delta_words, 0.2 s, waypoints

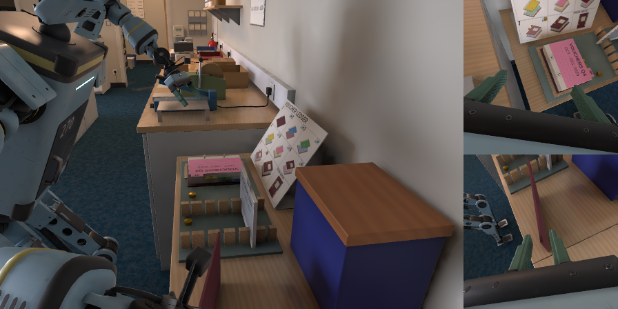R -52 428 336, 9 70 71, 99 0 -12, 30. L -162 326 1274, 60 76 -25, -38 0 -92, 110. Base. Camera 591, 0 41 91, 100 -1 0

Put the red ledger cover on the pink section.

R down 1 away 1 tipaway 0 L right 0
